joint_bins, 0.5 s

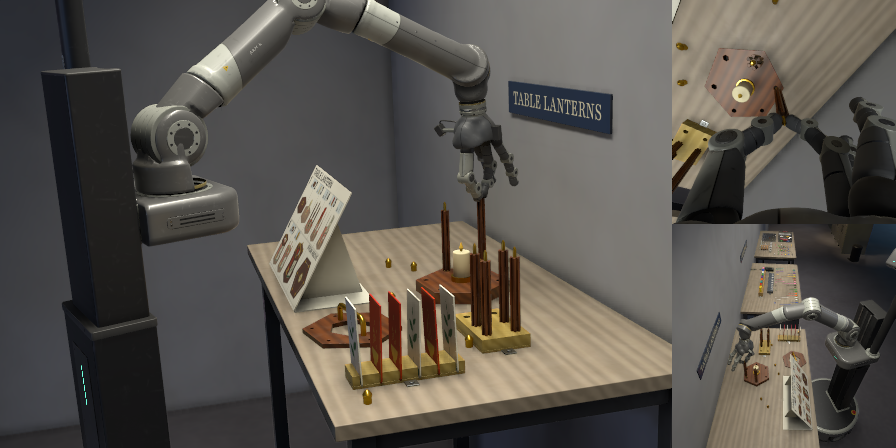R joints -6 48 -26 76 9 66 -61, 744 -97 223, 12 4 -99, 95 30 13, 2, tips 0 -14 176, 30 94 177, 0 11 178, -30 94 176. Torso joints 852. Base. Camera -483 -1592 614, 48 85 -23, 86 -50 -6

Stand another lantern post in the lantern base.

127 131 128 128 128 125 130 0 128 129 128 128 128 128 128 126 128 128 128 128 128 128 128 128
